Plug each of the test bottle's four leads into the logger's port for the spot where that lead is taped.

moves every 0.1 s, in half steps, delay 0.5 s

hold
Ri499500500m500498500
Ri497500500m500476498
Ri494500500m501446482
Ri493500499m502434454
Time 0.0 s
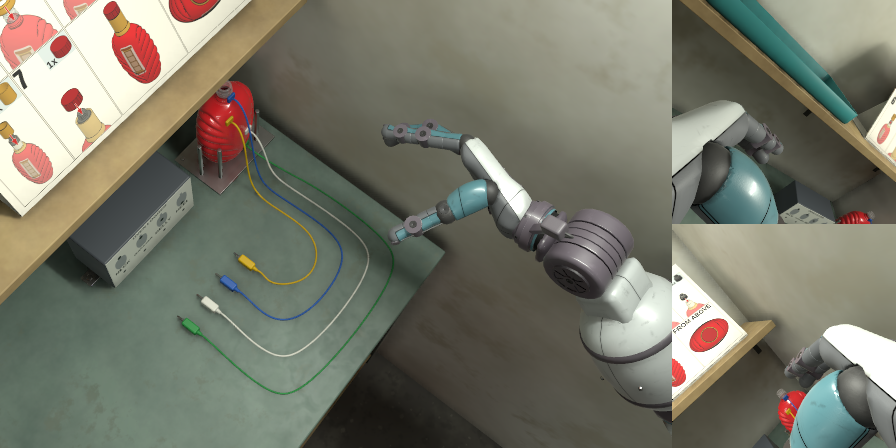C566 R545722361407537498497498600119t521486652i530630654m506630655e671768274 L443728255544528585590490457119t521513652i530370654m506370654e500768115

Rm502453449
Rm502480464
hold
Rm500498492
Ri499499500m500500494
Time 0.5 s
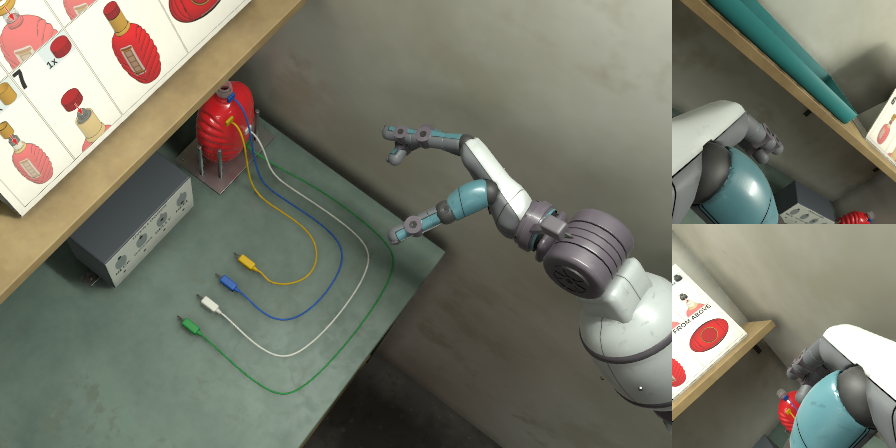C566 R545722361407537498497498600095t521486652i524628654m507574634e671768274 L443728255544528585590490457119t521513652i530370654m506370654e500768115

R491512505t500503501i499496500
R475532511496502498500t500507501i500493500
R459554514495504496500t500510501i500494499
R447572516496506494500t500511501i500493499
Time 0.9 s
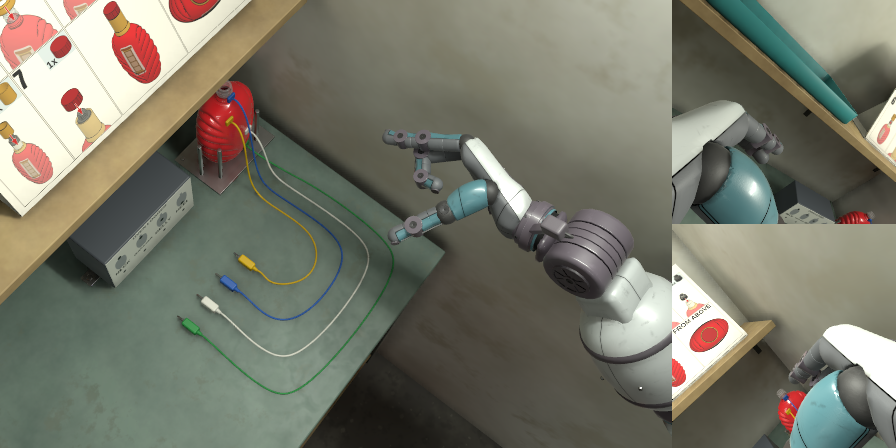C566 R545722361407537498497498600083t521486652i522625654m508554597e671768274 L443728255544528585590490457119t521513652i530370654m506370654e500768115

R440584511496510489500t500510500i500493499
R439590504495514487500t500510500i500491500
R443592494494518484500t500511500i500490500
R447594487496522480500t500511500i500489500e430538466
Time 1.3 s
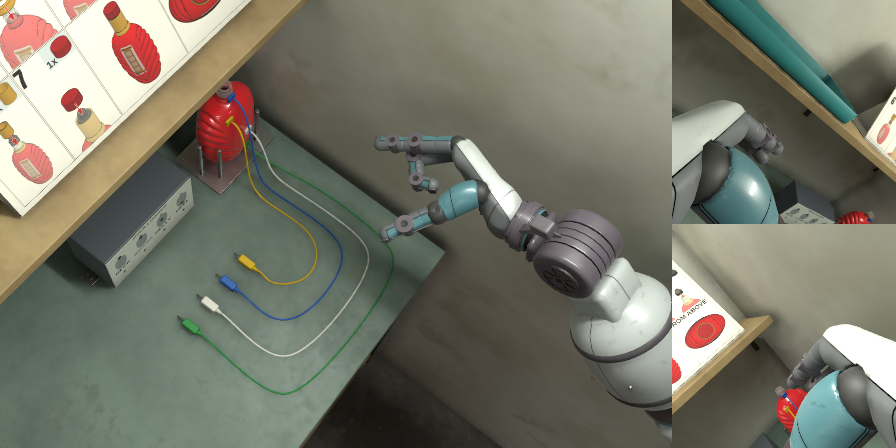C566 R541728362408538499499500600072t522493653i522616655m508555593e667771274 L443728255544528585590490457119t521513652i530370654m506370654e500768115

R452594481495526478500t500510500i500489500e445526476
R455592478491530476500t500510500i501489500e460516497
R454590475488530477500t500510500i501490500e459512513
R450588474489530475500t500509500i501489500e455512526
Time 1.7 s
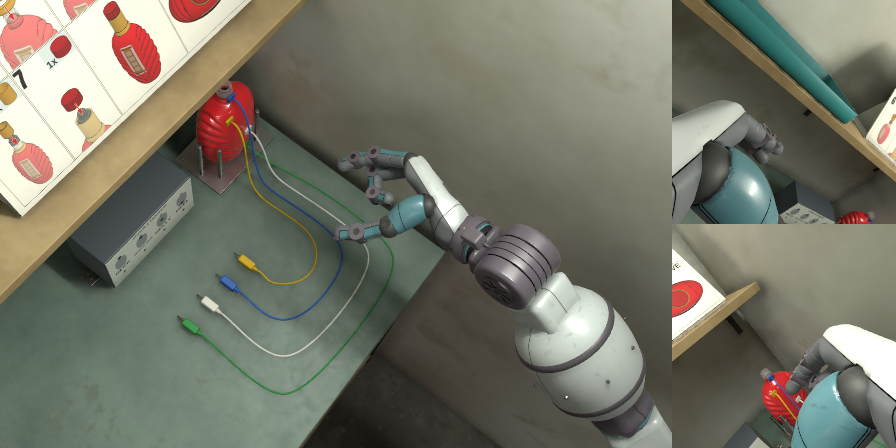C566 R529747364411546506508503600053t522507653i521605655m508555593e651781269 L443728256544528585590490457119t521513652i530370654m506370654e500768115

R449592473489528475500t500510500i501489500e438518516
R444588473491528476500t500510500i500495500e429516521
R442590472494526475500t500510500i500496500e423516520
R442586474494526475500t500508498i501489498m500500499e423510531
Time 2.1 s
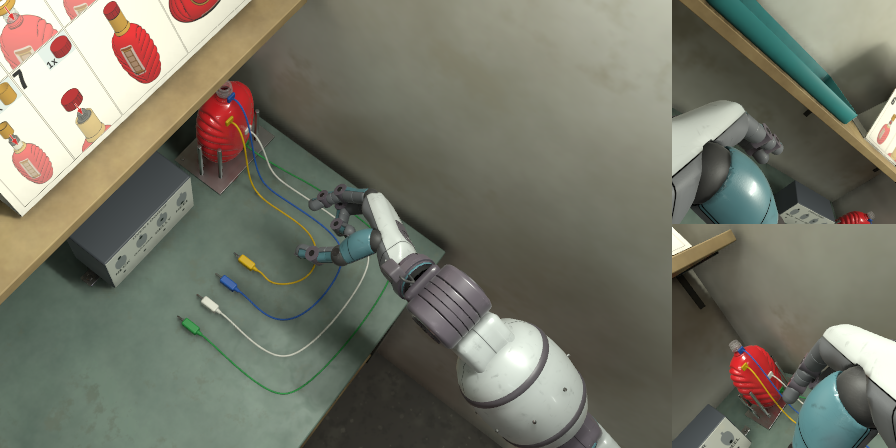C566 R519766360422559519528506596034t522519654i522592655m508554593e641785266 L443728255544528585590490457119t521513652i530370654m506370654e500768115

R450584475493524477500t500500499i500498500m500500501e426508528
R455566482496520480500t500501500m500500501e425508510
R468560483496516485500t501507499i501496499m500500499e441506504
R473542486496514489500t502518496i503484495m500499496e460500521
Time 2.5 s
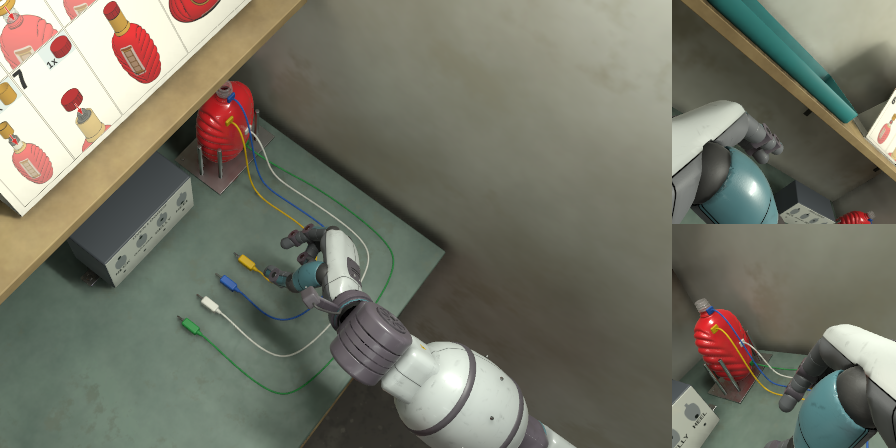C566 R509786355437572530548505588017t522531654i523583655m508554593e628788270 L443727255544528585590490457119t521513652i530370654m506370654e500768115

R484524491t500500501i500503501m500499500e479496528
R495510498497504497500i498509502m500500502e493498516
hold
hold
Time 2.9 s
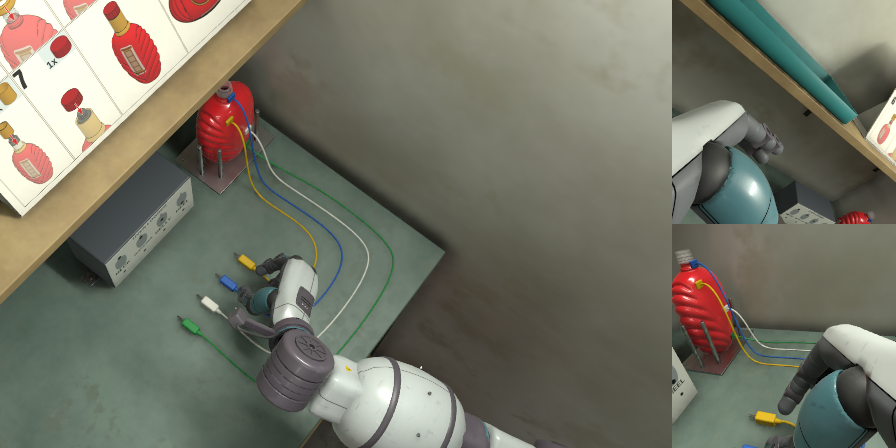C566 R500802351453581536561501579011t522535653i524578654m508554593e614790273 L443728256544528585590490457119t521513652i530370654m506370654e500768115

R497502501
R485510509i500501500
R471516516
R468524517
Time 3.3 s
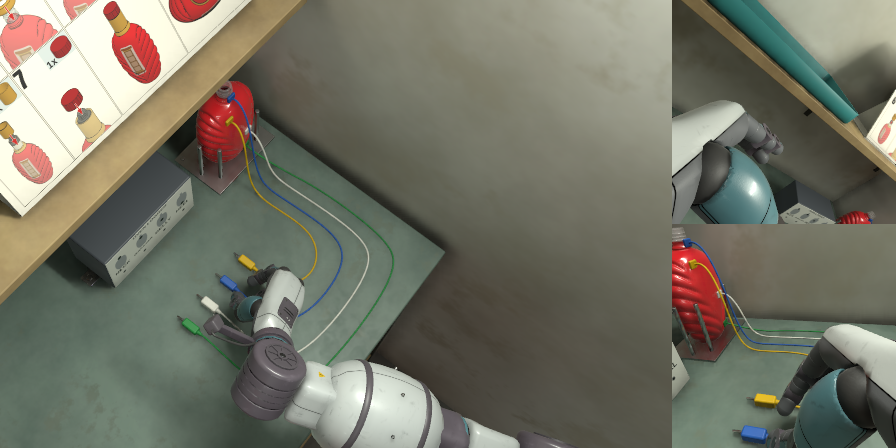C566 R498805350457582537565500576010t522537653i523580655m509554593e611789277 L443728256544528585590490457119t521513652i530370654m506370654e500768115

R474530515
R485530509
R494522504
R497512501
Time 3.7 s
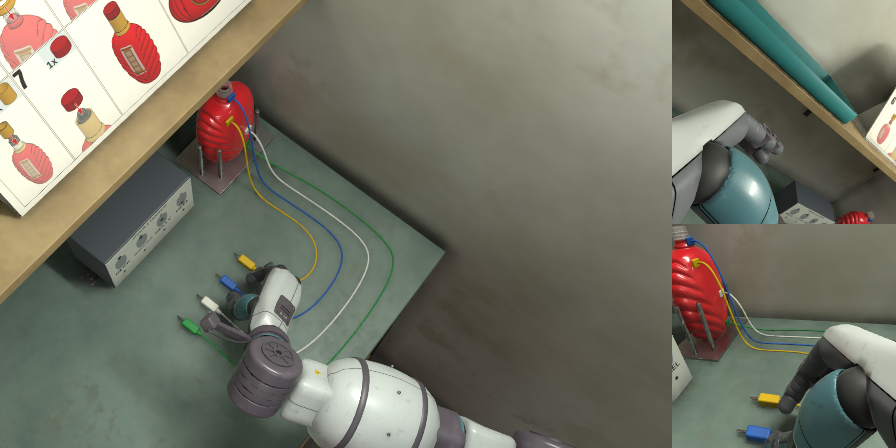C566 R495806352457583537565500576012t522536654i523581655m509554593e608789277 L443728255544528585590490457119t521513652i530370654m506370654e500768115

hold
Rt498499499
hold
Rt498502500i500499500
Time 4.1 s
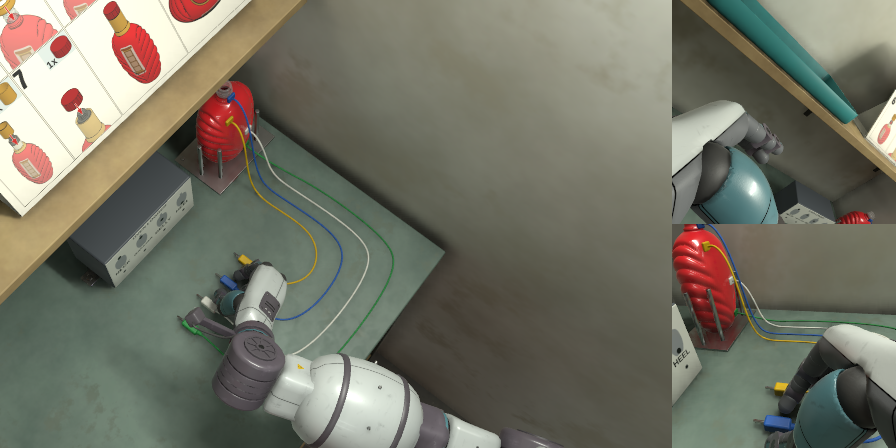C566 R492812354457582537565500576012t522536654i523581655m509554593e604789277 L443728255544528585590490457119t521513652i530370654m506370654e500768115

Ri500496500
hold
R499506502t498504500i500496500
Rt498505500i500496500
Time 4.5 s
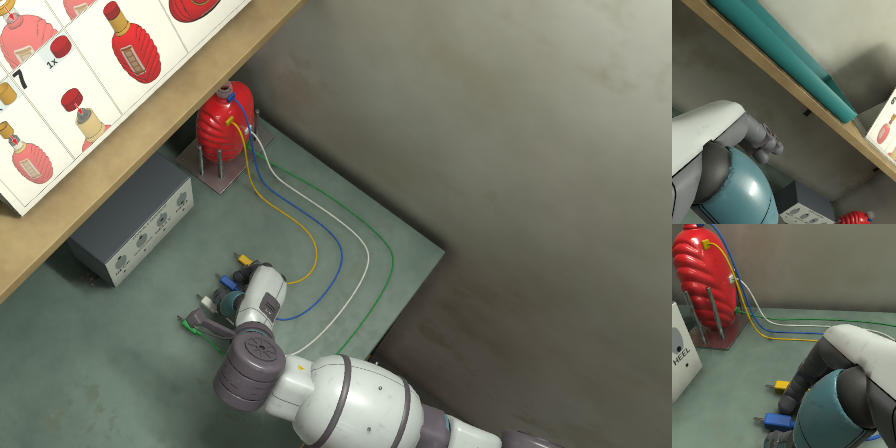C566 R492812354457582536565500576011t523536653i523581655m509554593e605789277 L443728255544528585590490457119t521513652i530370654m506370654e500768114

Ri500496500
R501506503t498506499i500495500
Rt498507499i500495500
Ri501495500
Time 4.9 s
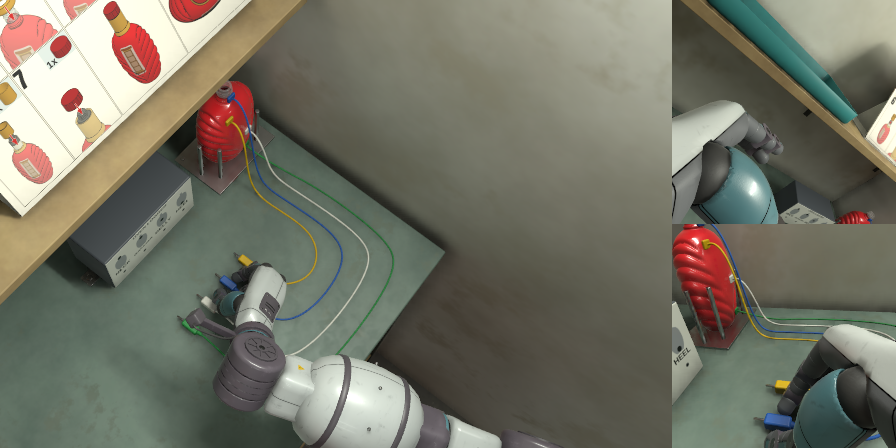C566 R491812354456582536565500576008t523537653i523577655m509554593e605789277 L443728255544527585590490457119t521513652i530370654m506370654e500768114

Rt498505498i501496498m500500499
Rt499514495i502488495m500500496
Rt500522492i503481492
Rt500523492i503480492m500500496
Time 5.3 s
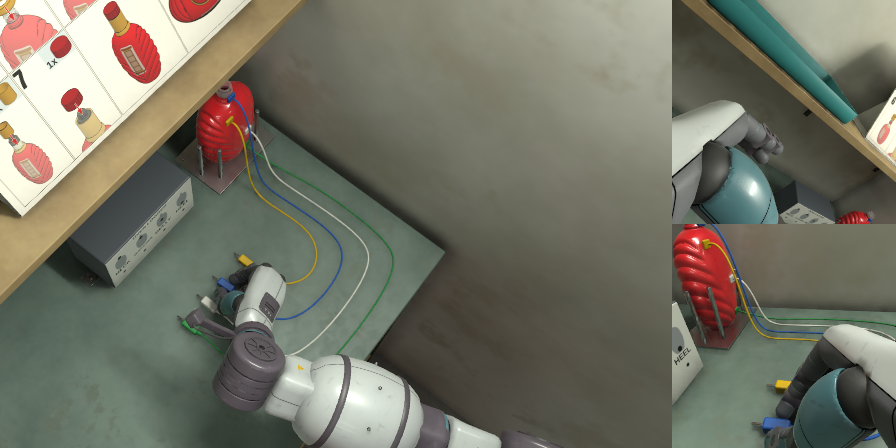C566 R491812354456582536565500576003t523540654i524572655m509554593e605789277 L443728255544528585590490457119t521513652i530370654m506370654e500768115

Rm500500496
Rm500500496
Rm500500496
Rm500500496
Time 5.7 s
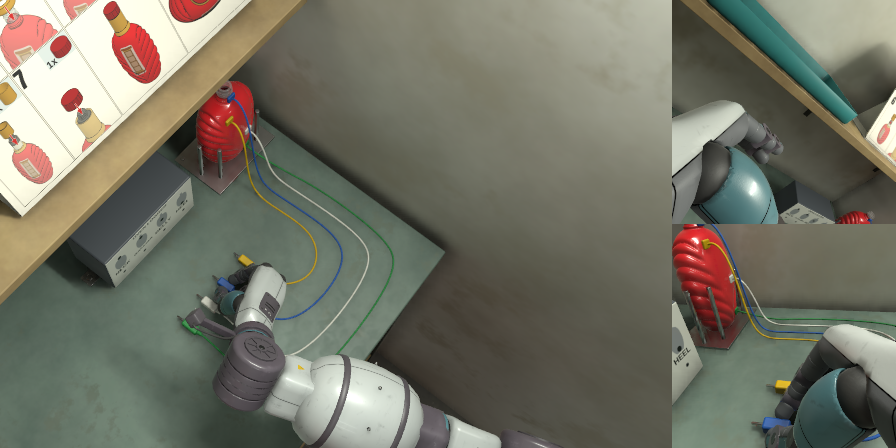C566 R491812354457582536565500576000t524542653i524570654m509554590e605789277 L443728255544528585590490457119t521513652i530370654m506370654e500768115

hold
Rm500500496
R502502501
R500492500e502498510
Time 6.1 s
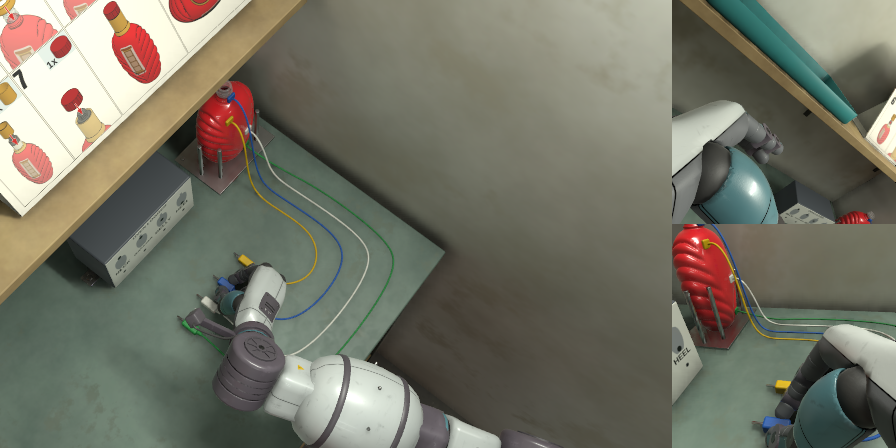C566 R491812354457582537565500576000t524542653i524570654m509555585e604789277 L443728255544528585590490457119t521513652i530370654m506370654e500768115

R497476501m500501498
R487452499t501519494i503483494
R476440496t501512497i502489497m500501498
R453440488t500509498i501491498
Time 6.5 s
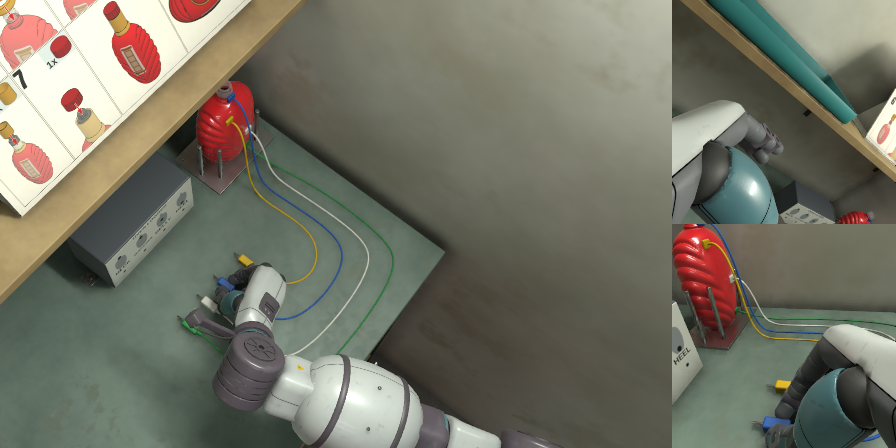C566 R492812354457582537565500576000t524542653i524570654m509555581e604789277 L443728255544528585590490457119t521513652i530370654m506370654e500768115

R432450481i501491497e426494509
R414472477e415490504
R408498476t501509497e414490497
R413520483e423490492
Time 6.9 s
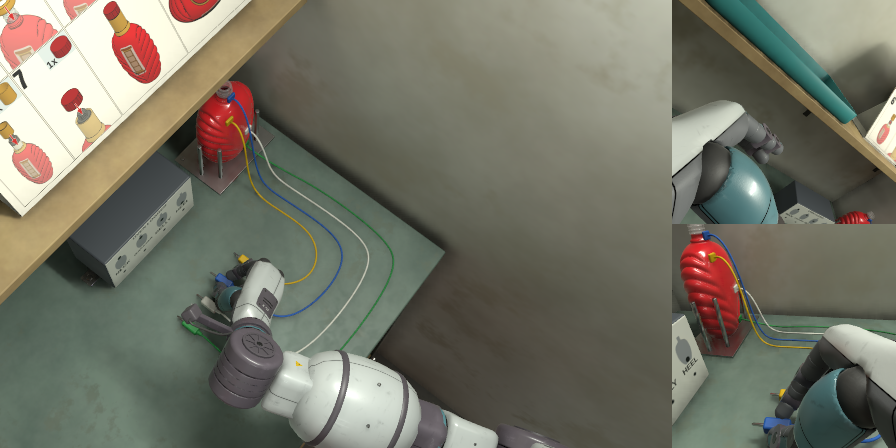C566 R489804353457582537565500576001t523543653i524571655m509556579e601789279 L443728256544528585590490457119t521513652i530370654m506370654e500768115

R428534490t502512496i502489496m500500501e440492493
R445536502t502511497e456490500
R462534507499500502500t501513497i502488496e475488517
R476526509t501515496i502485495e489488530
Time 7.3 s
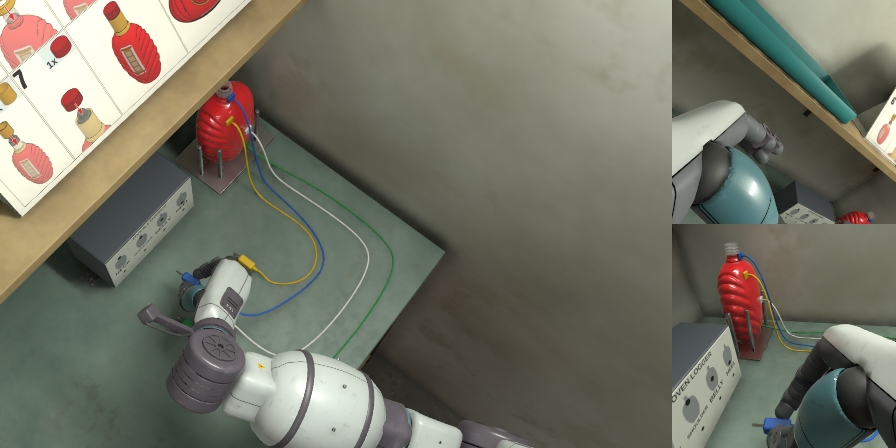C566 R473797349457582537565500576002t522542653i524571655m509556578e584787280 L443728255544528585590490457119t521513652i530370654m506370654e500768115

R487516510t502517495i503483494e496492529
R493508506t502515495i503485494e499496517
R499502502500500500500t501509497i501491497m500500499
Ri501491497
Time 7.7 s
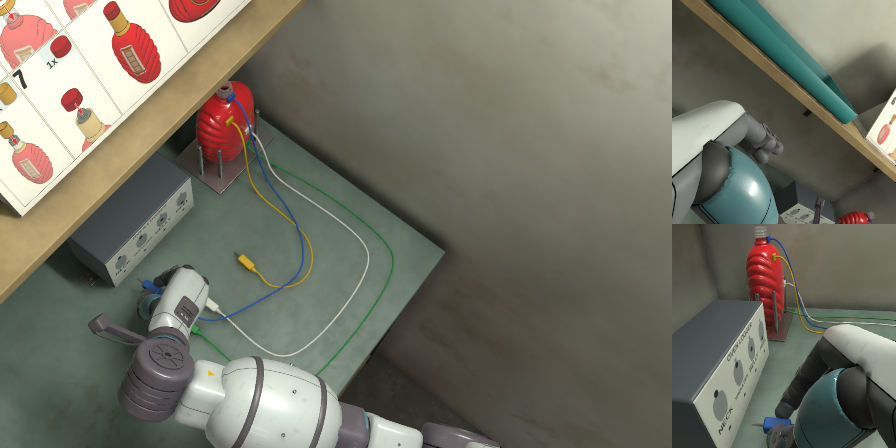C566 R460804349457583537565500576001t523542653i524571655m509556579e574785280 L443728255544528585590490457119t521513652i530370654m506370654e500768115

hold
hold
hold
R495500506
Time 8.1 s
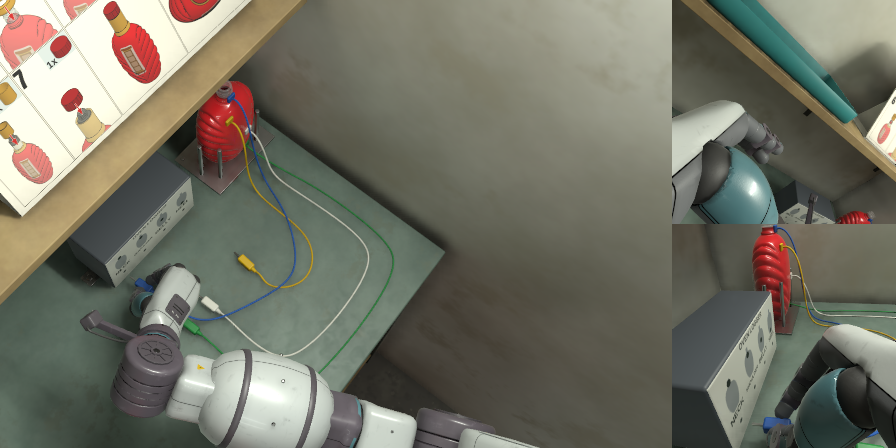C566 R458806350457582537565500576001t523542653i525571655m509556579e573784284 L443728256544528585590490457119t521513652i530370654m506370654e500768115

R488498512
R486498511
R490500509
R493502506
R493500506
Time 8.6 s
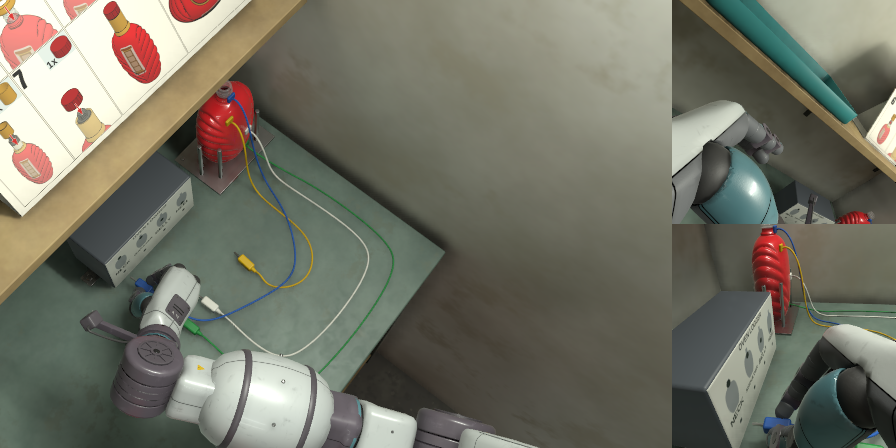C566 R458806350457582537565500576001t523542653i524572655m509556578e573784284 L443728255544528585590490457119t521513652i530370654m506370654e500768115

R491500505
R489500504
R489502504t503510498i502489497m500500501e493494515
R489502506t503512497i502487496e497492523
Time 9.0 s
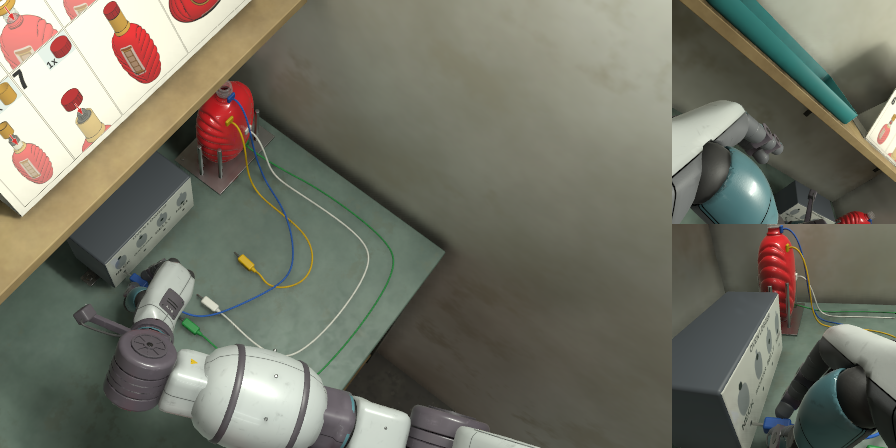C566 R456806353457583537565500576001t523542653i524572655m509556578e571783285 L443728255544528585590490457119t521513652i530370654m506370654e500768115

Rt504514496i502485495e499494517
Rt504516495i503483494
Rt504518494i503481493
R497502501t505520493i504479491
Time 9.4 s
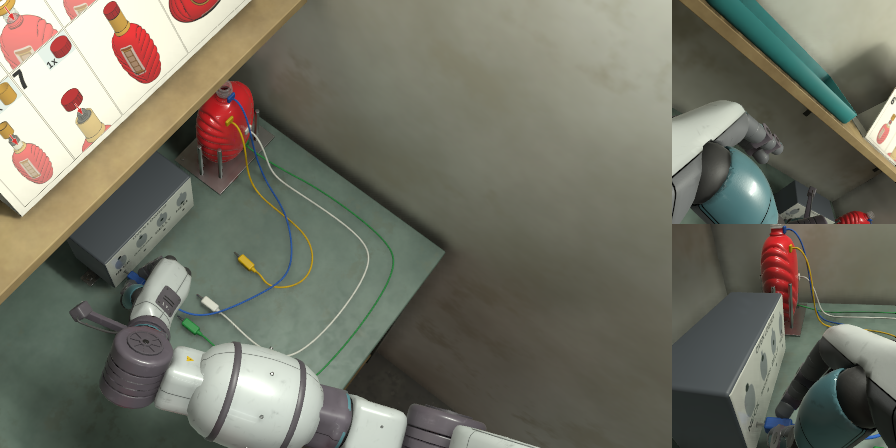C566 R454806353457583537565500576001t521543653i524572655m509556578e569782286 L443728255544528585590490457119t521513652i530370654m506370654e500768115

hold
hold
hold
hold
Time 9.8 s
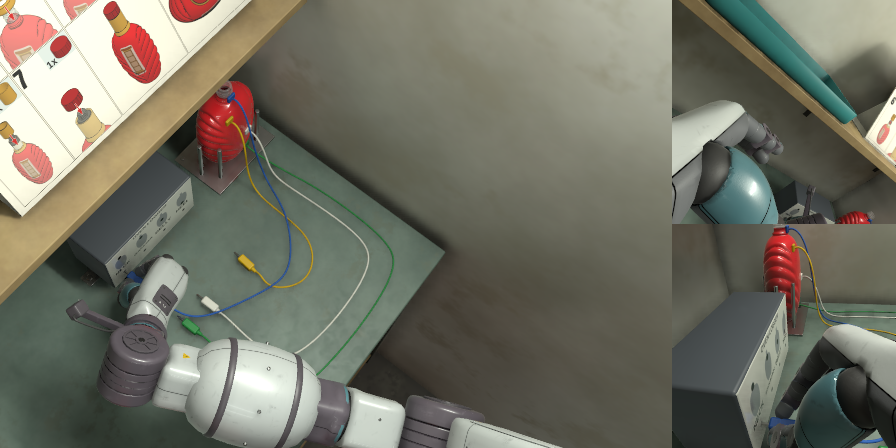C566 R454806353457583537565500576000t522543653i524572655m509556579e569782288 L443728255544528585590490457119t521513652i530370654m506370654e500768115

hold
hold
hold
hold
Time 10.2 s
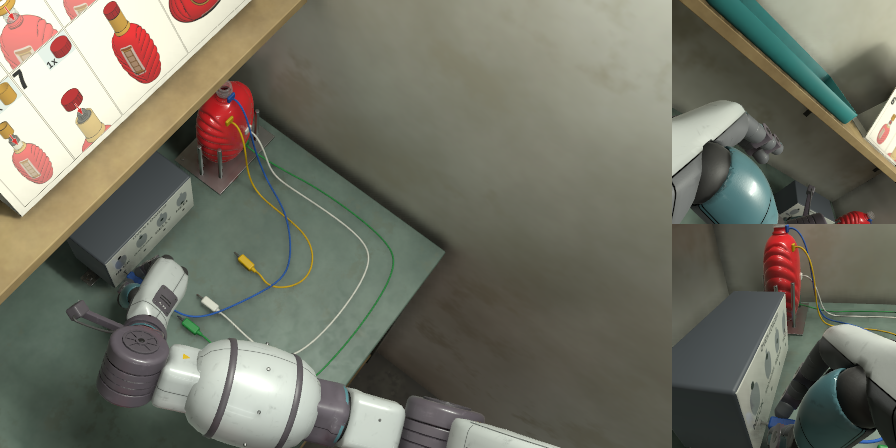C566 R454806353457583537565500576000t523543653i525571654m509556579e569782288 L443728255544528585590490457119t521513652i530370654m506370654e500768115

R496500505
R493500506
R492500508
R493502506
R496502505
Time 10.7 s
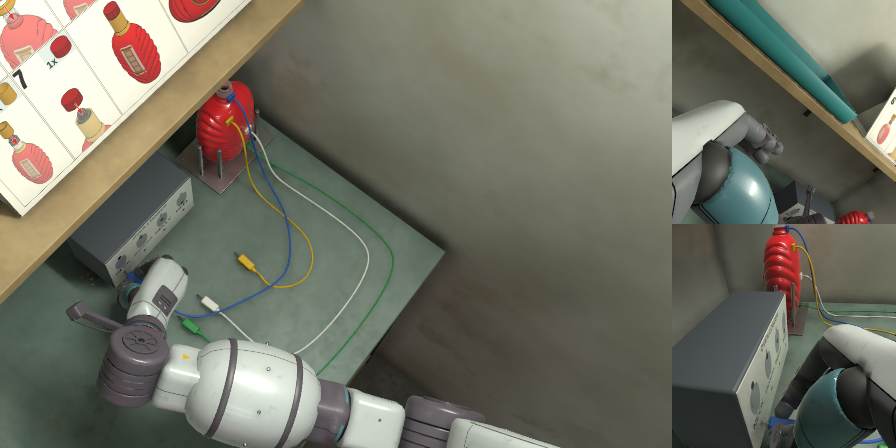C566 R454806353457583537565500576000t523543653i525571654m509556579e569782288 L443728255544528585590490457119t521513652i530370654m506370654e500768115

hold
Rt506520493
hold
hold
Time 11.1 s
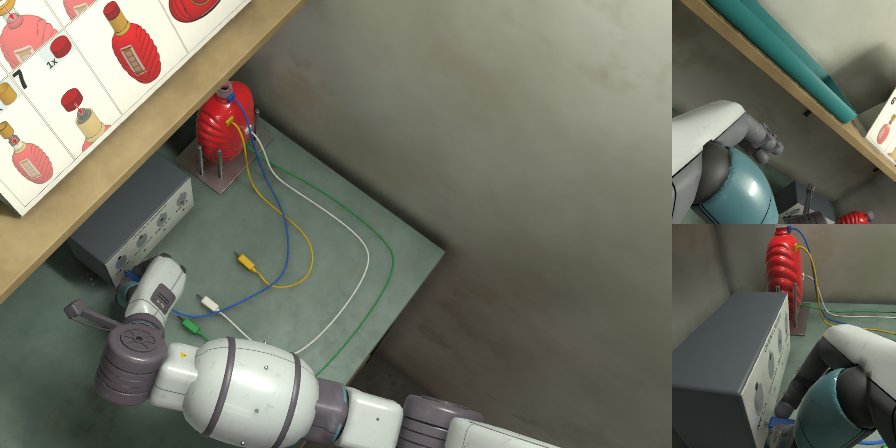C566 R453806354457583537565500576000t522543653i525571654m509556579e568781288 L443728255544528585590490457119t521513652i530370654m506370654e500768115

hold
hold
hold
R499502502t505515496i502485495
R502502501t501504499i500496499
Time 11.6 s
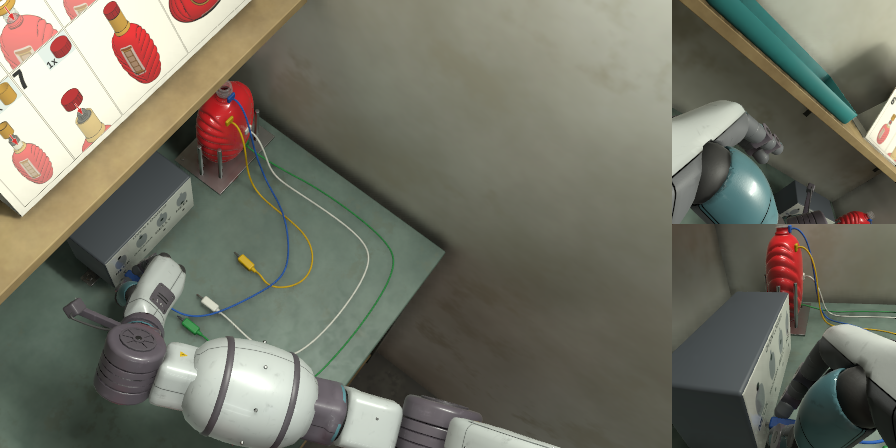C566 R453806354457583537565500576000t522543653i525571654m509556579e568781288 L443728255544528585590490457119t521513652i530370654m506370654e500768115

R505502498t500499500i500501500
R509504495
R517504486
R526504481t500499500i500501500
R526502481
R520502485
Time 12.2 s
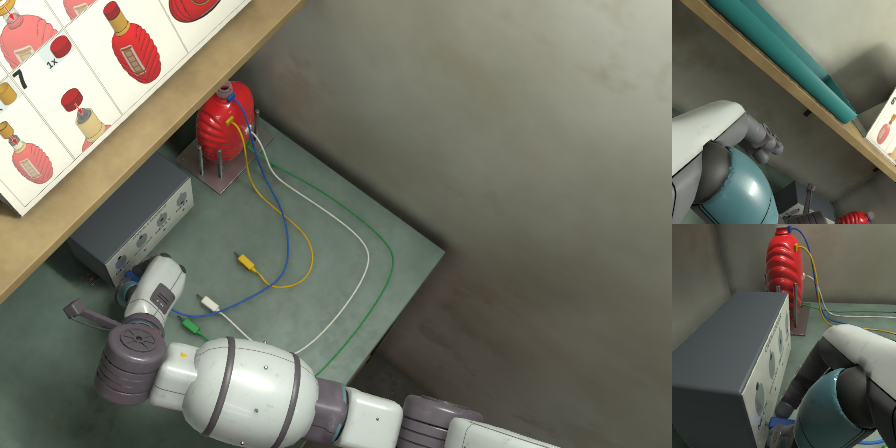C566 R453806354457582537565500576002t522542653i525573655m509556579e568781288 L443728255544528585590490457119t521513652i530370654m506370654e500768115

R509500491i500501500m500500502
Rt499499500i499502500m500501505
Ri499502500m500500506
Ri499502500m500498509
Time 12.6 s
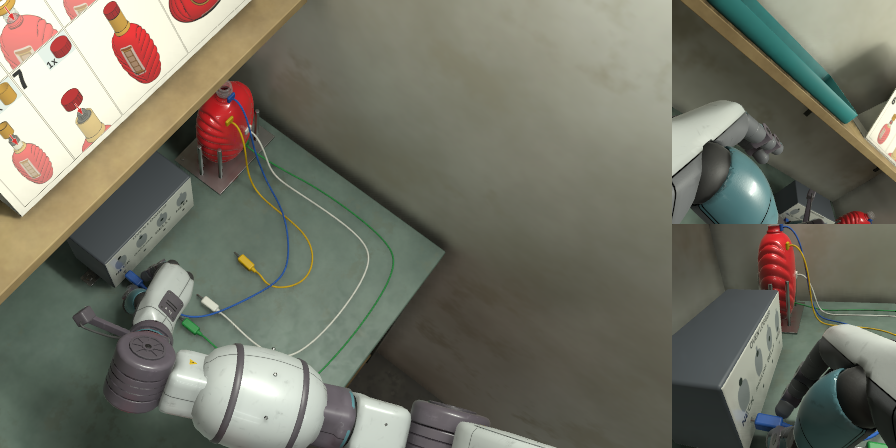C566 R457807351457583537565500576004t522541653i525574655m509556579e573783286 L443728255544528585590490457119t521513652i530370654m506370654e500768115

Rt500502500i500499500m500498510
Rt500505500i500496500
R499500502
Rt500505500i501495500
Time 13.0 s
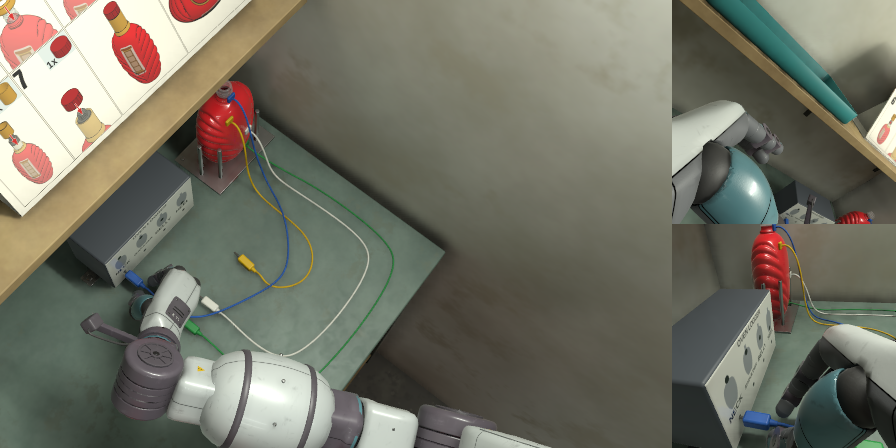C566 R458807349457582537565500576006t522540653i524576655m509556583e574784285 L443728255544528585590490457119t521513652i530370654m506370654e500768115

Rt500504500i501495500
Rt500504500i501495500
Rt499504500i500495500
Rt499504500i500495500
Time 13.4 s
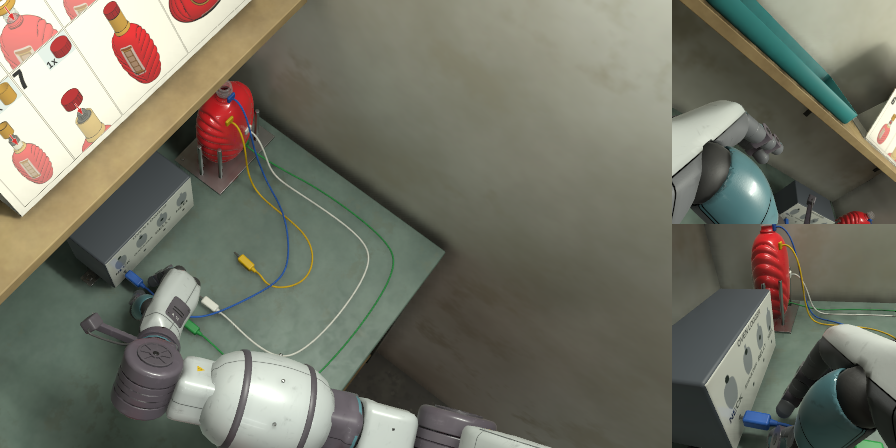C566 R458807350457582537565500576000t522544653i524573655m509554593e574784285 L443728255544528585590490457119t521513652i530370654m506370654e500768115

Rt500505498i501494498m500500499
Rt501508498i501492498m500500497
Ri501492498m500499496
Rm500500496
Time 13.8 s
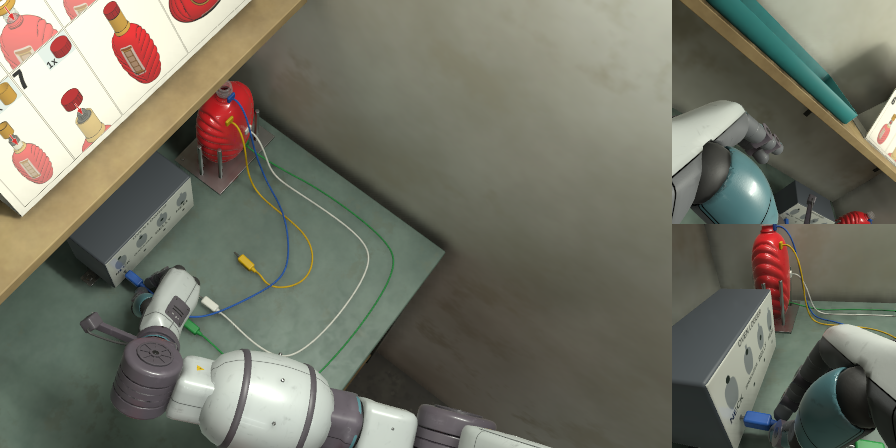C566 R458807350457582537565500576000t522548653i525568655m509554593e574784285 L443728255544528585590490457119t521513652i530370654m506370654e500768115

R497500503t501508498m500500497
R493500506i502492498m500501497
R489500506t501509498
R485500509m500500499e489494510
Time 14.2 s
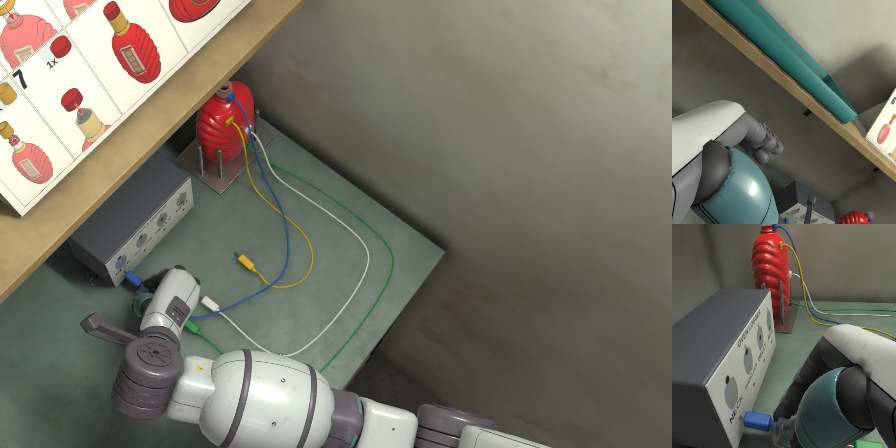C566 R458807350457582537565500576000t521549654i525566656m509554590e574784285 L443728255544528585590490457119t521513652i530370654m506370654e500768115

R483500510
R482500512i501492497
R478500510
R480502511t504509497i501491497
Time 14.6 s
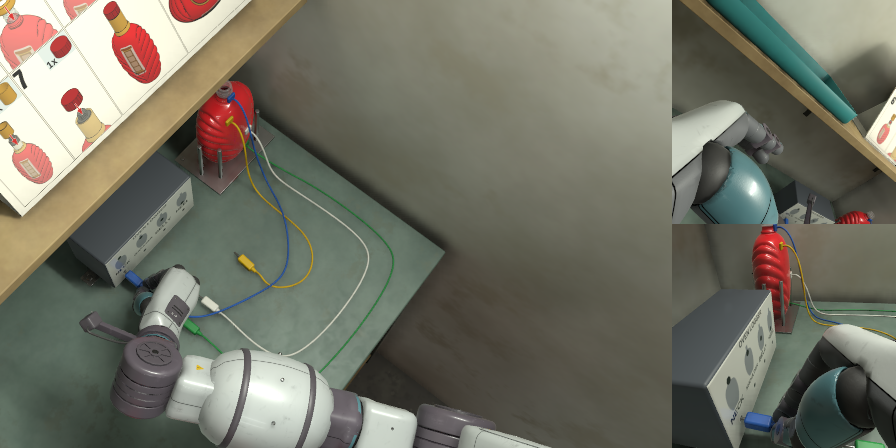C566 R458807350458583537565500576000t519549654i525565655m509555587e573784285 L443728255544528585590490457119t521513652i530370654m506370654e500768115

hold
hold
hold
R494504504t504509498
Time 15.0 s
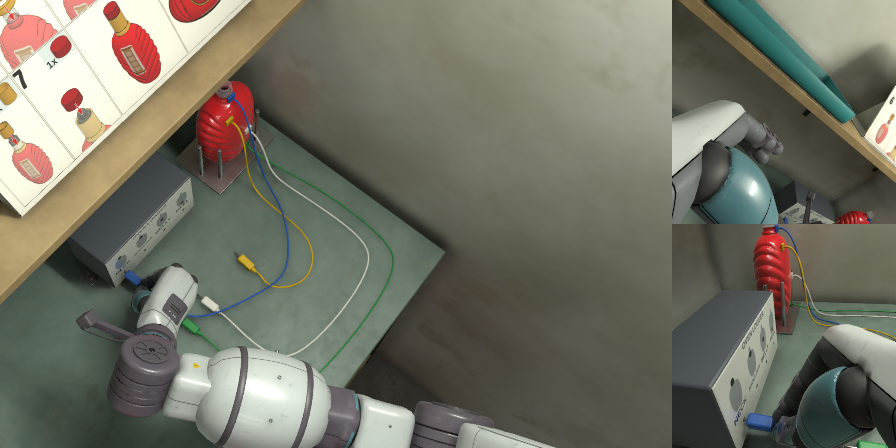C566 R457806350458583537566500575000t518550654i525564655m509554586e572783287 L443727255544528585590490457119t521513652i530370654m506370654e500768115

R500500500t504504499i500499500m500500501
R507490494t504494500i499511502m500500504
R514476489t503486500i497518502m500500506
R530460483t502486500i498513500
R547452479i499511499e538506504
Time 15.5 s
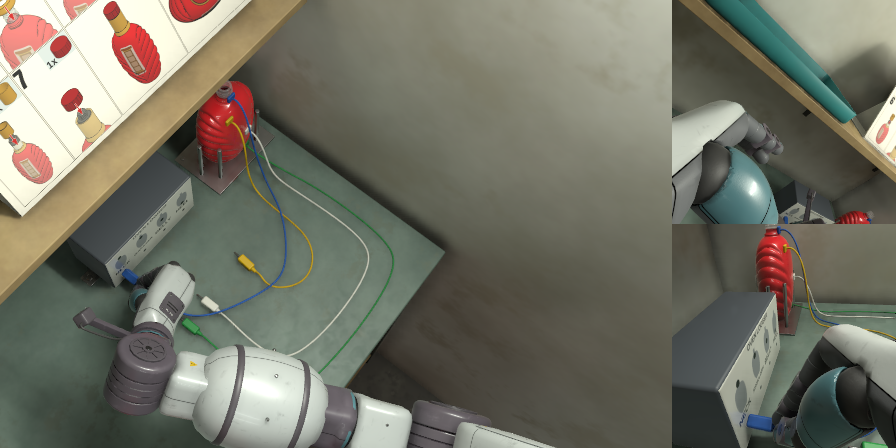C566 R457806351458583537566500575000t518550653i525563654m509554586e572783287 L443728255544528585590490457119t521513652i530370654m506370654e500768115

R569458478500498500500i499506499e559510505
R582472478e574514500
R591496477e588516493
R591512477e593514489
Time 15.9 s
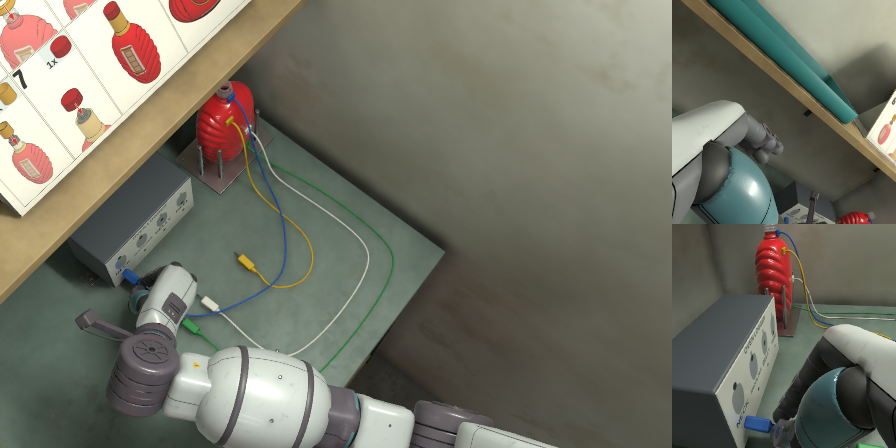C566 R458803349457583537565500576003t521541654i524573657m509554591e574784286 L442728256544528585590490457119t521513652i530370654m506370654e500768115

R581526479500498500500
R566540484
R544542489
R526536492
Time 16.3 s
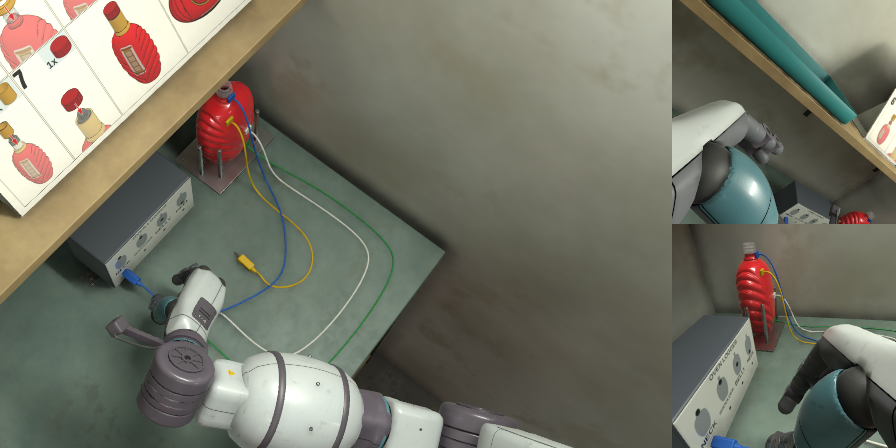C566 R473795344457582536564500577012t521535653i523581655m509554593e589786286 L443728255544528585590490457119t521513652i530370654m506370654e500768114

R511524494
hold
hold
hold
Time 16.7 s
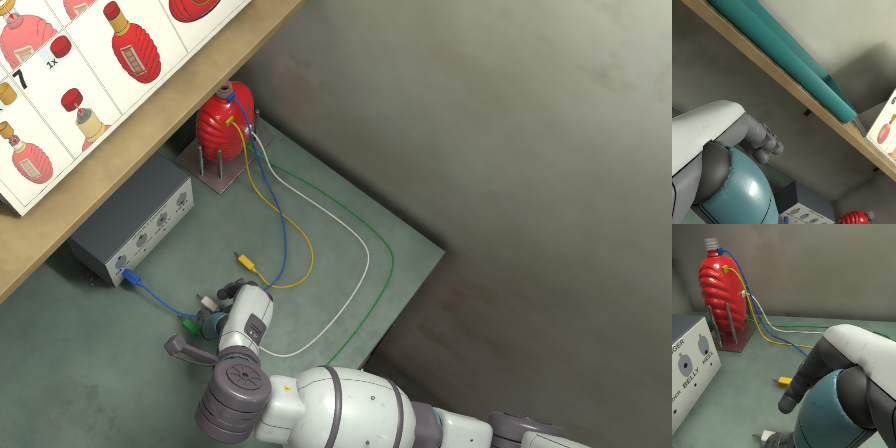C566 R489801340456582536563500577012t521535653i523581655m509554593e605788282 L443728255544528585590490457119t521513652i530370654m506370654e500768115

R478498519e477496516
R458498536e458494525
R453506541e453494523
R465522530e466496511
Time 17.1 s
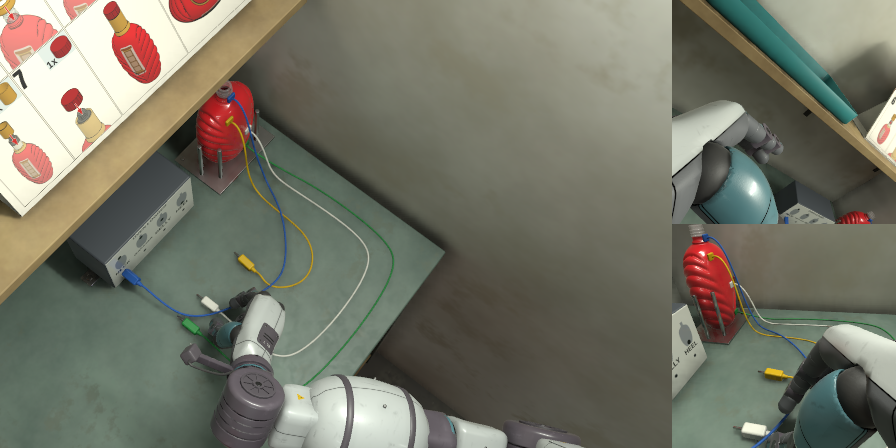C566 R491805339456582536564500577012t521535653i523581655m509554593e607788281 L443728255544528585590490457119t521513652i530370654m506370654e500768115

R479528517e485498504
R494524504
R510522487
R519514478
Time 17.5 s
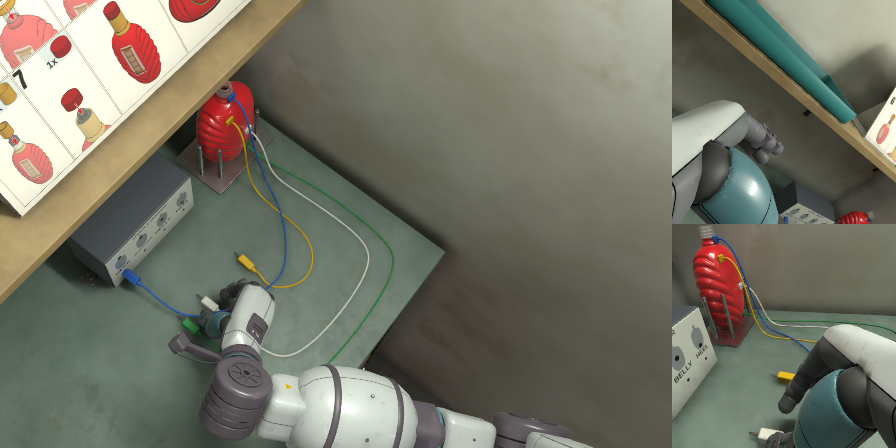C566 R485805345456582536564500577012t521535653i523581655m509554593e601787285 L443728255544528585590490457119t521513652i530370654m506370654e500768115

R514508482
R506510492
hold
Rt499499500
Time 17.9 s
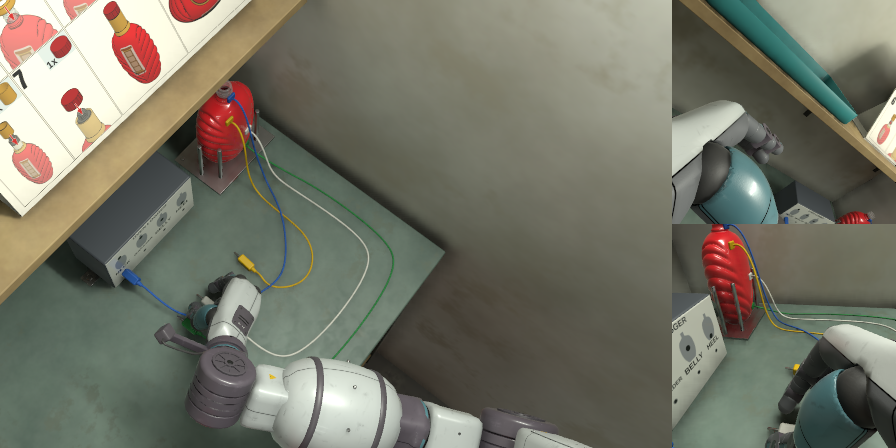C566 R483811346457583536564500577012t521535653i523581655m509554593e600787284 L443728255544528585590490457119t521513652i530370654m506370654e500768114

hold
Rt498498500
Rt498501500i500497500
Rt499504500i501494500
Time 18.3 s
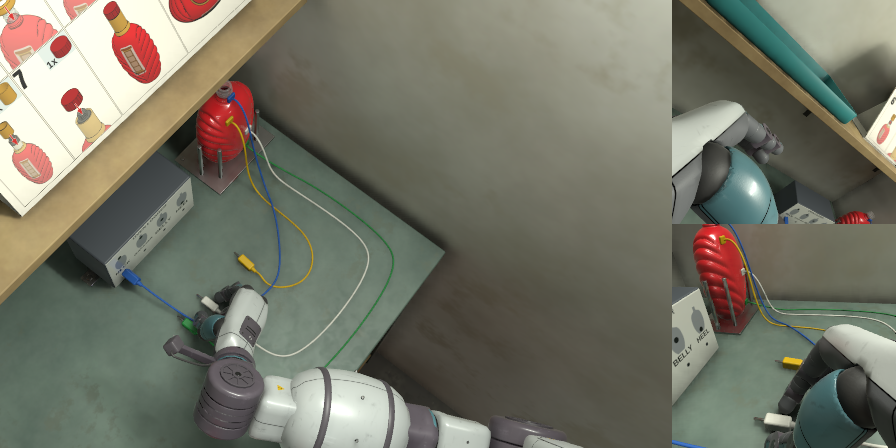C566 R485812344456582536564500577011t523536653i523581655m509554593e602788282 L443728255544528585590490457119t521513652i530370654m506370654e500768115

Ri501494500
Rt499505500i501493500
Rt498505500i500494500
Rt498505500i501494500
Rt498506500i501493500
Rt498507498i501493498
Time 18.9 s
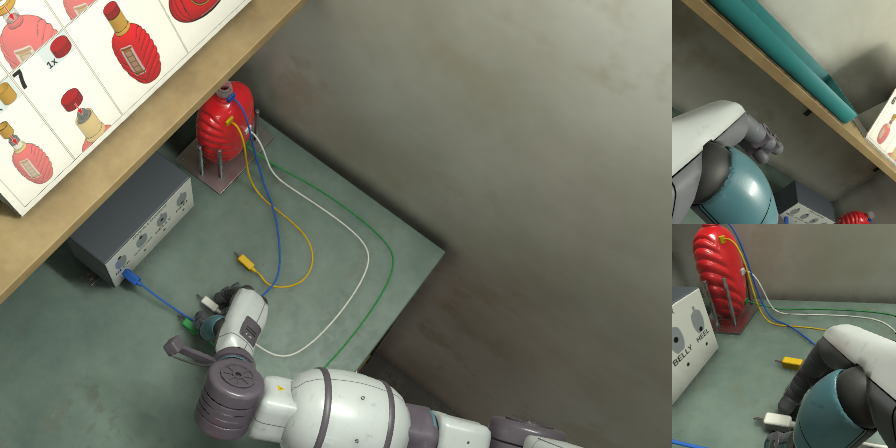C566 R485812344456582536564500577009t523537653i523577655m509554593e602788282 L443728255544528585590490457119t521513652i530370654m506370654e500768114

Rt499517495i502483494m500500497
Rt500526491i504475490m500499496
Rt501528491i505474490m500500496
Rm500500496
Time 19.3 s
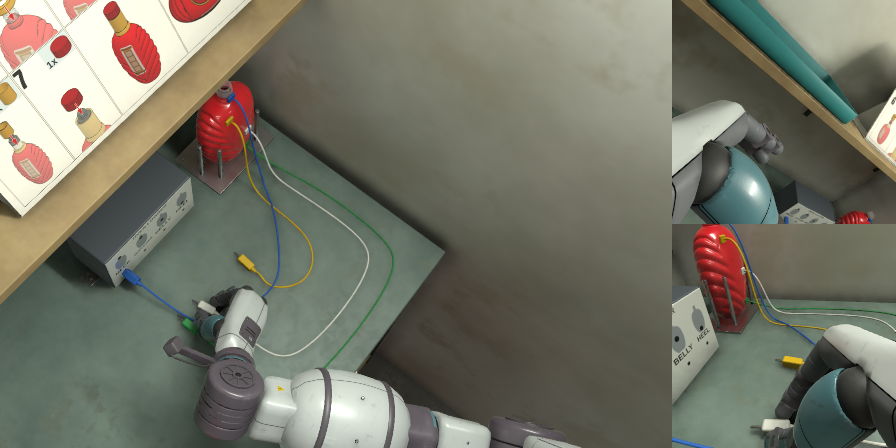C566 R484812344456582536564501577004t523539654i524571656m509554593e602788282 L443728255544528585590490457119t521513652i530370654m506370654e500768114

Rm500500496
Rm500500496
hold
Rm500500496
